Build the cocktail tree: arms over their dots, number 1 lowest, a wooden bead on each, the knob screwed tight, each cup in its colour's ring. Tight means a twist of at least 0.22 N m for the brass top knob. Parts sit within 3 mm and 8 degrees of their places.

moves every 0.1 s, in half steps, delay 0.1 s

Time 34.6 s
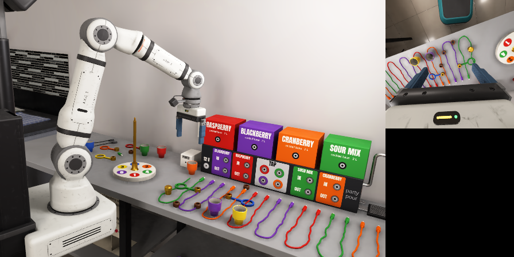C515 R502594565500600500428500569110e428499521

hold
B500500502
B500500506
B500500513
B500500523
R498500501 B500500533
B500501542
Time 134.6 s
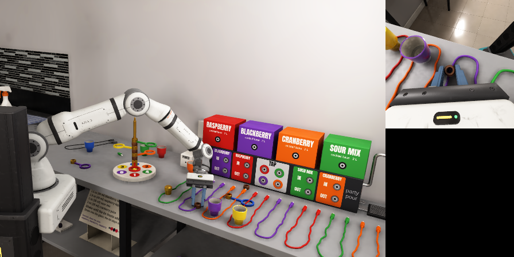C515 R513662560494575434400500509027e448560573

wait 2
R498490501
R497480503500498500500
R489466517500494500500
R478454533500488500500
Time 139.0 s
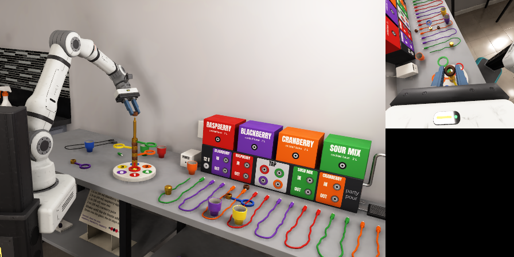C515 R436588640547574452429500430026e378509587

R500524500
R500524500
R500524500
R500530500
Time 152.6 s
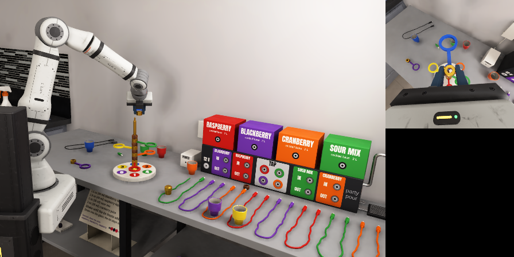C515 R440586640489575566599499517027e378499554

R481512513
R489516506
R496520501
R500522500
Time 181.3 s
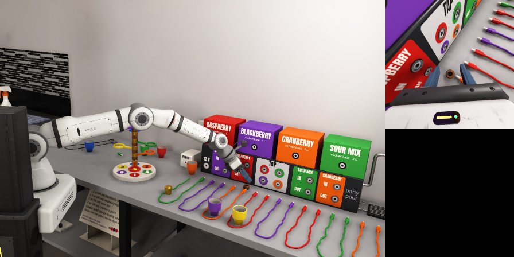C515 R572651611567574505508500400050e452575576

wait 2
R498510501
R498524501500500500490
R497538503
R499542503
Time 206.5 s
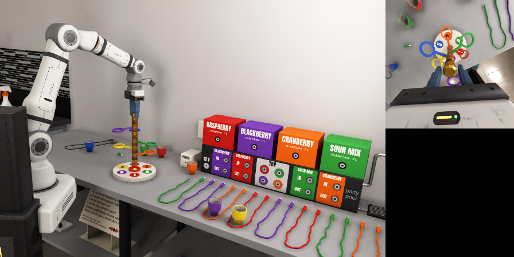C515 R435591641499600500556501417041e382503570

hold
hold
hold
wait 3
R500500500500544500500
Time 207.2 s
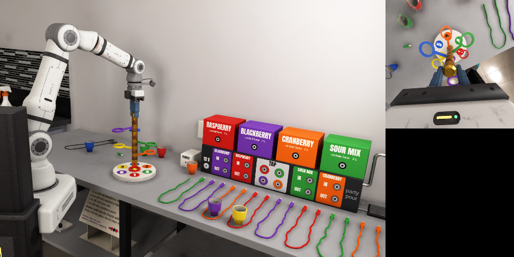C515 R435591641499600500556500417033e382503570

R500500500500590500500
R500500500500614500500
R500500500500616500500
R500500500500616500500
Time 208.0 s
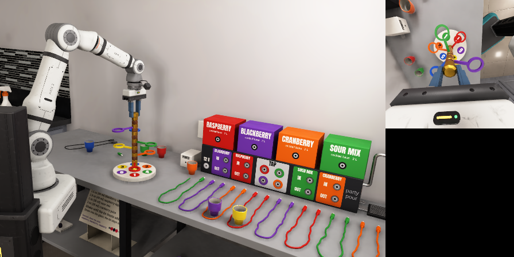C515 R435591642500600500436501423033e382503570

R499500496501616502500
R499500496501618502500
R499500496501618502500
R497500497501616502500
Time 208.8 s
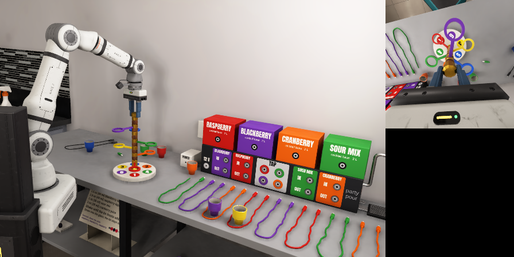C515 R436591642501600500426501568033e382503570

R495500498501618502500
R495500498501618502500
R493500498501616504500
R493500498501616504500
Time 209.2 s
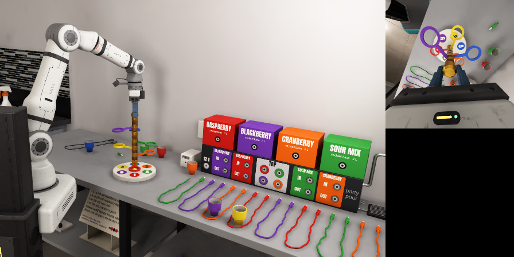C515 R436591641501600499499501600033e382503571

R494500500501616502500
R494500500501616502500
R494500500503616501500
R494500502502616499500
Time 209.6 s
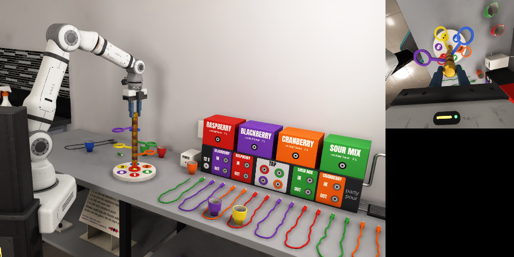C515 R436591641500600499571500570033e382503571

R496500501500616500500
R496500501500616500500
R496500501500610500500
R497500503500572500500
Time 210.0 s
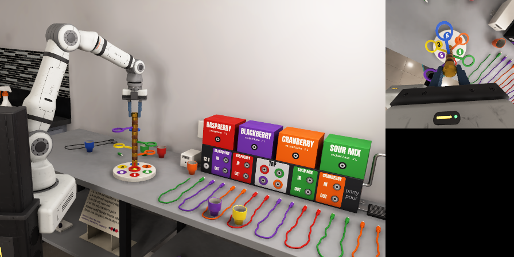C515 R435591641500600499600500498033e382503571

R499500503500530500500
hold
hold
R499498503502500499510
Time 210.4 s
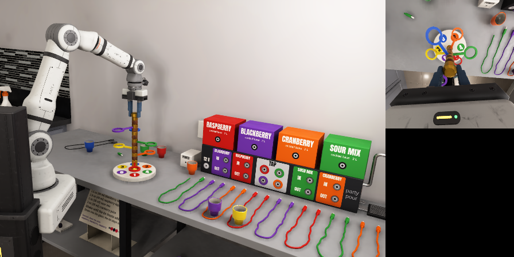C515 R435591641500600499594500466033e382503571

R499498503502500499508
hold
hold
R500500500500492500500
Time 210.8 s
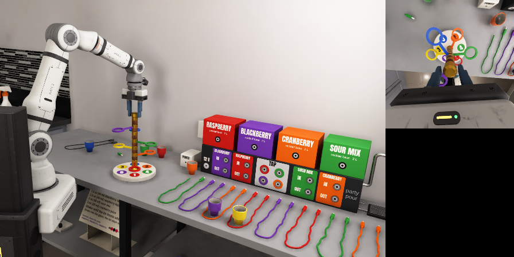C515 R435591641500600500594500466041e382503571

R500500500500454500500
R500500500500412500500
R500500500500388500500
R499500498500384500500
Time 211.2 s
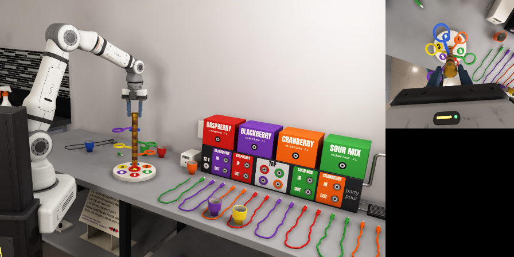C515 R435591641500600500600500505041e382503571

R499500498500384500500
R500500500500384500500
R500500500500384500500
R500500500500384500500
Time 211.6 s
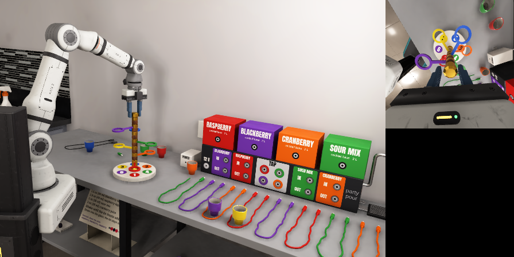C515 R435591641500600500566500575041e382503570

R500498500499384498500
R500498500499384498500
R500500500500384500500
R500500500500384500500
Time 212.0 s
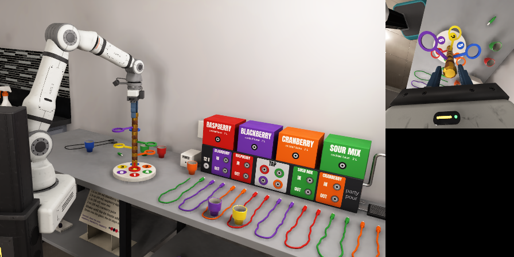C515 R435591641501600500491500600041e382503570

R500500500500384500500
R500500500500384500500
R500500500500384500500
R502500499499384498500
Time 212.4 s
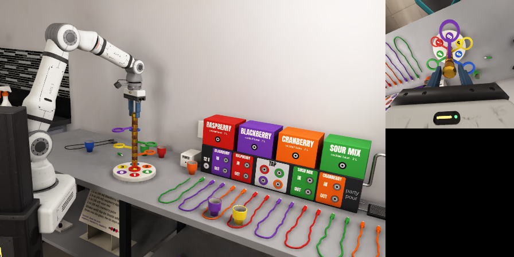C515 R435591641500600500422500563041e382503570

R500500500499384498500
R498500501500384500500
R500500500500384500500
R502500499500384500500
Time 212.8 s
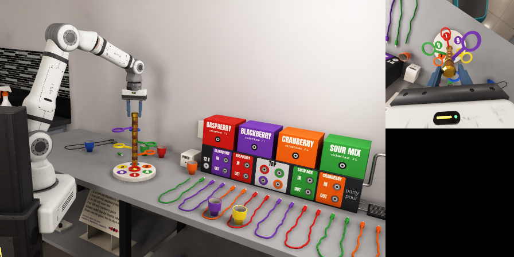C515 R435591641500600500401500487041e382503570

R500498500499384498500
R500500500499384498500
R500500500500384500500
R499500498500384500500
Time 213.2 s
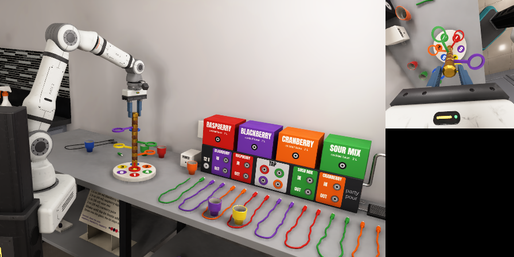C515 R435591641500600500441500419041e382503570

R500498500500384500500
R500498500500382500500
R500500500500384500500
R500500500500392500500
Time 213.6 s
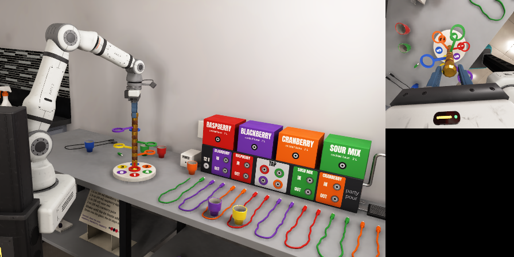C515 R435591641500600500518500402041e382503571

R500500500500428500500
hold
R500500500
R500500500500500500483
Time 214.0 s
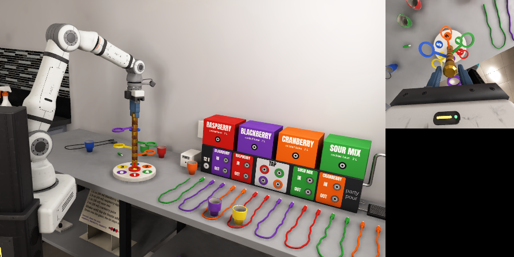C515 R435591641500600500556500417041e382503571

hold
hold
hold
hold
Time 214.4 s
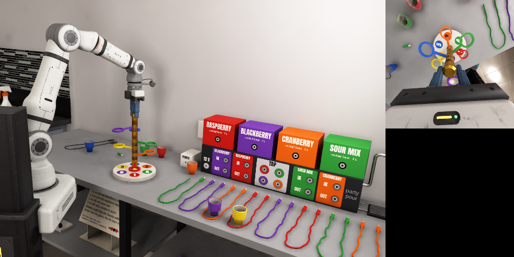C515 R435591641500600500556500417033e382503571

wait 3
R498500501502546499500
R498500501502590499500
R500500500500614500500
R500500500501616502500
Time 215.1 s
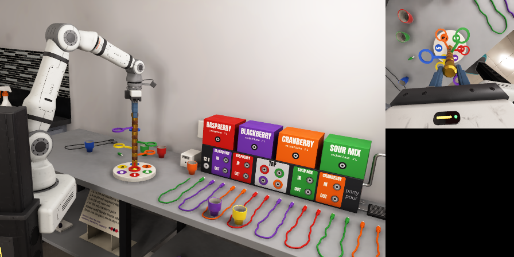C515 R435592641500600500521500402033e382503571

R500500500501616502500
R499500498500616500500
R499500498500616500500
R499500498500618500500
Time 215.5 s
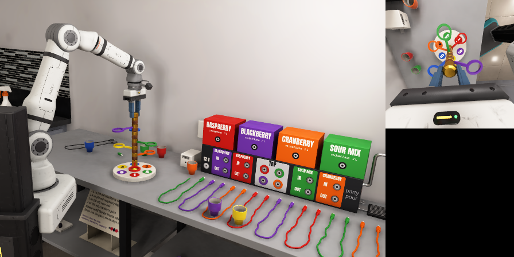C515 R435592641500600500444500417033e382503571

R499500498500616500500
R499500498500616500500
R499500496500616500500
R497500497500618500500
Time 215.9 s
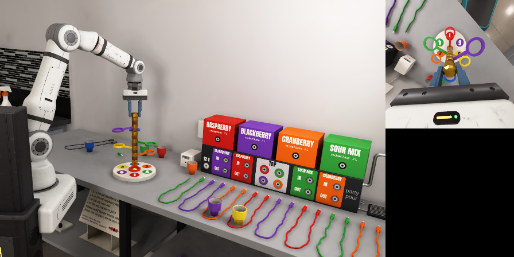C515 R435592642500600500401500483033e382503571

R497500497500616500500
R497500497500616500500
R497500497500616500500
R497500497500616500500
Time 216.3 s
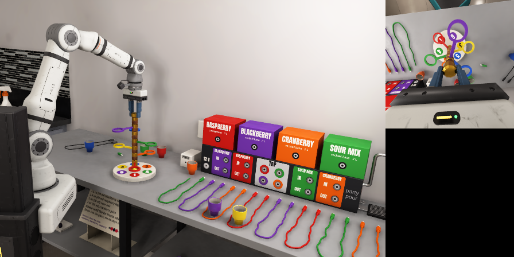C515 R435592642500600500420500560033e382503571

R495500498500616500500
R495500498500616500500
R495500498500618500500
R495500498501618502500
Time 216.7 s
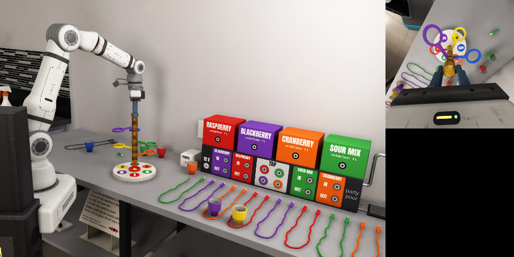C515 R436592641501600499488501599033e382503571

R496500499501616502500
R496500499501616502500
R496500499500616500500
R496500499500616500500
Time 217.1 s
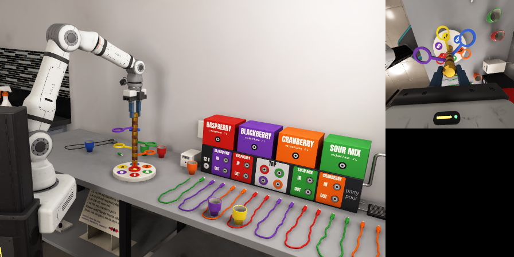C515 R436592641500600499564501577033e382503571

R496500501502616499500
R496500501502616499500
R496500501502616499500
R496500501500610500500
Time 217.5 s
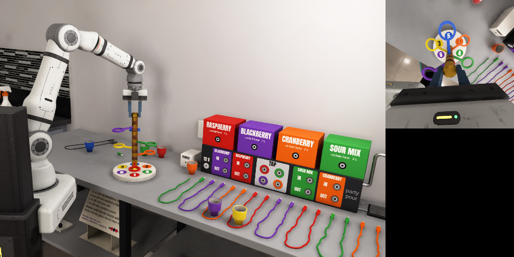C515 R435592641500600499600500508033e382503571

R496500501500572500500
R498500501500530500500
hold
hold
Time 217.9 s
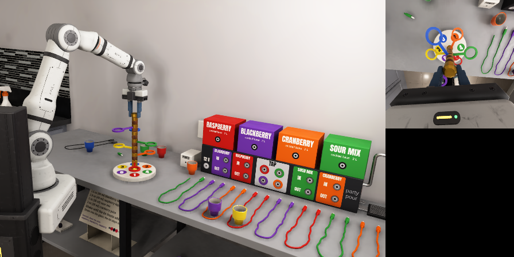C515 R435592641500600499594500466033e382503571

R498498501500500500510
R498498501500500500508
hold
hold
R500500500500492500500
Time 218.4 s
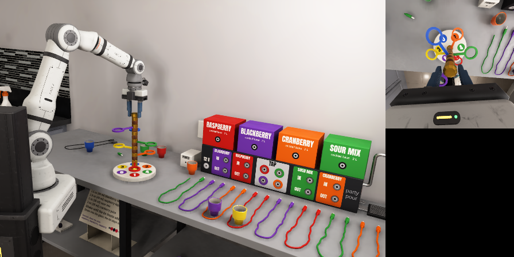C515 R435592641500600499594500466041e382503571

R500500500500454500500
R500500500500412500500
R500500500500390500500
R500500500500384500500
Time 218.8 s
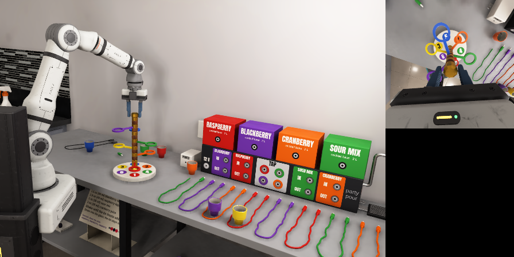C515 R435592641500600499600500505041e382503571

R500500500500384500500
R500500500500384500500
R500500500500384500500
R500500500500384500500
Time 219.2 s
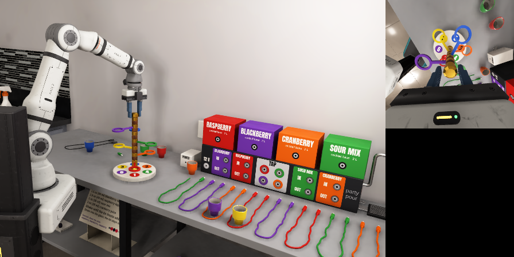C515 R435592641500600500566500575041e382503571

R500500500500384500500
R500500500500384500500
R502498499500384500500
R502498499500384500500
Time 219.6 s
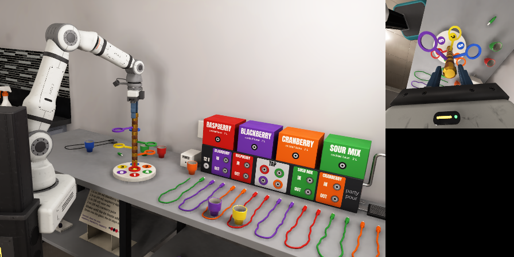C515 R435592641500600500491500600041e382503571

R500500500500384500500
R498500501500384500500
R500500500500384500500
R500500500500384500500
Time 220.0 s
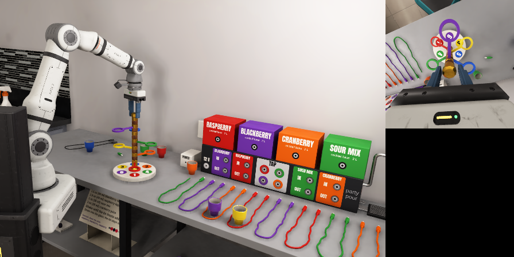C515 R435592641500600500422500563041e382503571

R500500500499384498500
R500500500499384498500
R499498498500382500500
R499500498500384500500
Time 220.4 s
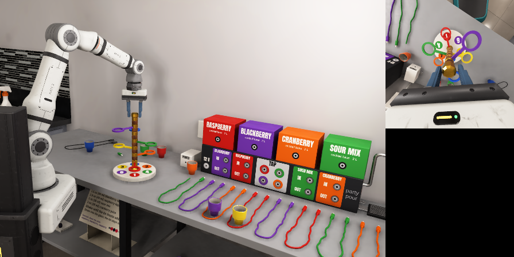C515 R435592641500600500401500487041e382503571

R500500500500384500500
R500500500500384500500
R500500500500384500500
R500500500500384500500
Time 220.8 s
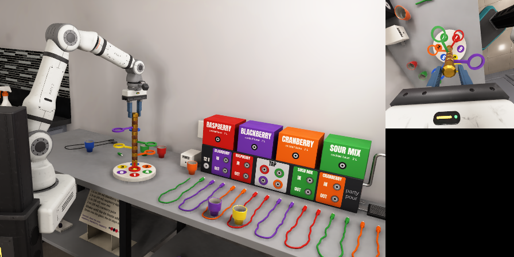C515 R435592641500600500441500419041e382503571

R500500500500384500500
R500500500500384500500
R500500500502384499500
R500498500502390499500
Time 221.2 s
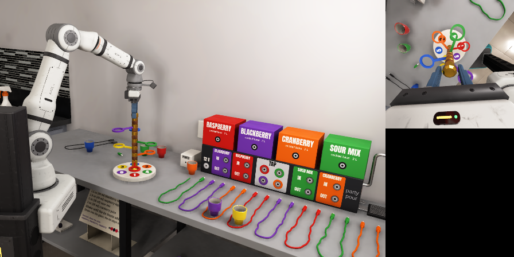C515 R435592641499600500517500402041e382503571

R500498500500428500500
R500500500500470500500
R500500500
R499498498500500500483
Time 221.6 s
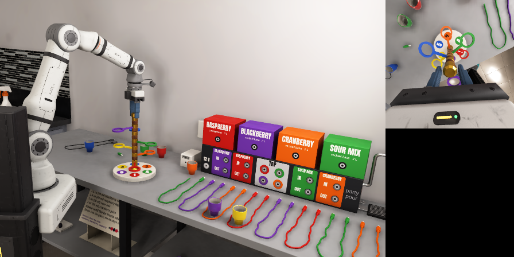C515 R435592641499600500556500417041e382503571

hold
hold
hold
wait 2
R501500502500546500500
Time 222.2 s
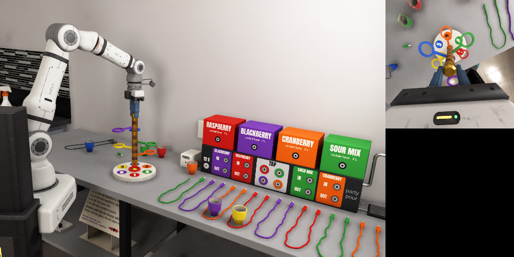C515 R435592641499600500556500417033e382503571

R501500502500590500500
R501502502500614500500
R500502500500616500500
R502500499500616500500
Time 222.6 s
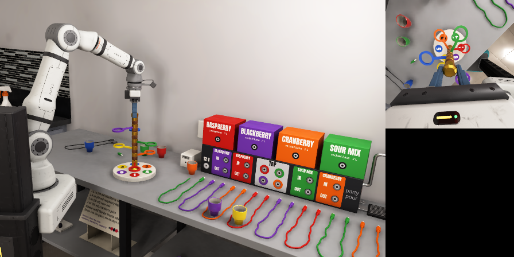C515 R435592641500600500511500401033e382503571

R502500499500616500500
R501500497500616500500
R501500497500616500500
R501500496500616500500
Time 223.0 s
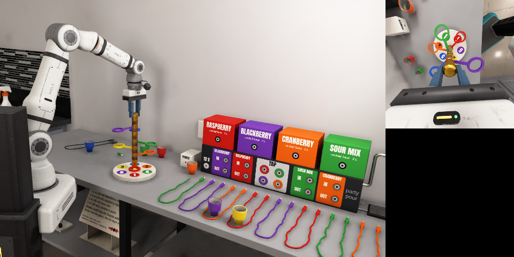C515 R435592642500600500436500423033e382503571

R499500496500618500500
R499502496500618500500
R499502496501616502500
R498502494501616502500
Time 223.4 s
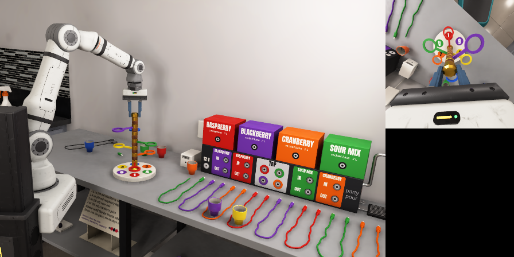C515 R435592642500600500400501494033e382503571

R496502495501616502500
R496500495501616502500
R494500496499616503500
R494500496499618503500
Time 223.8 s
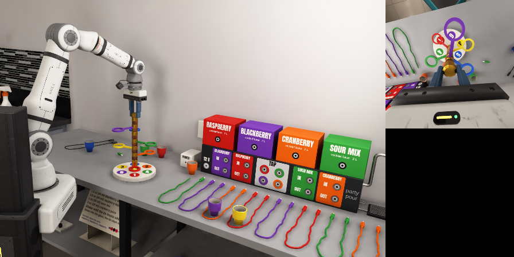C515 R436592642501600500426500568033e382503571

R494500496501618502500
R493500498501616502500
R493500498501616502500
R493500498501616502500
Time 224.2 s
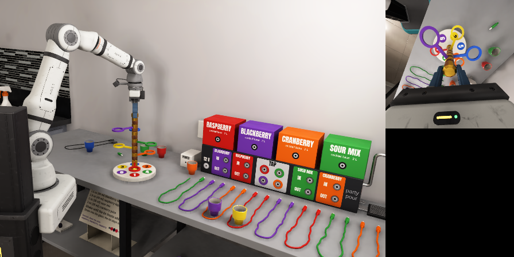C515 R436592641501600500498500600033e382503571

R494500500501616502500
R494502500503616501500
R494502502503616501500
R494500502503616501500
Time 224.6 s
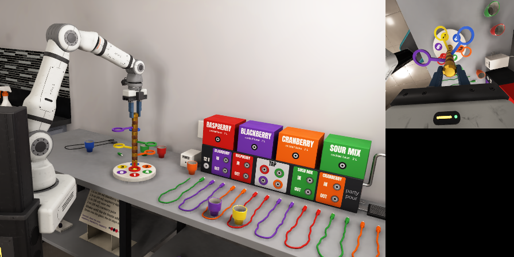C515 R436592641501600499571500570033e382503571

R494500502503616501500
R496500501503616501500
R497500503503610501500
R497500503501572502500
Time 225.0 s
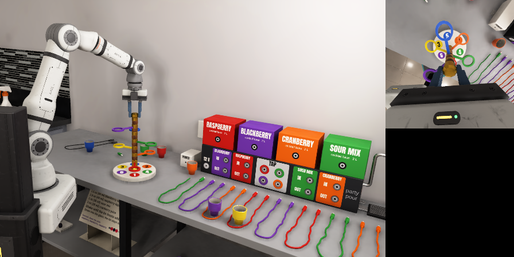C515 R435592641500600499600500498033e382503571

R499500503500530500500
hold
hold
R499500503500500500510
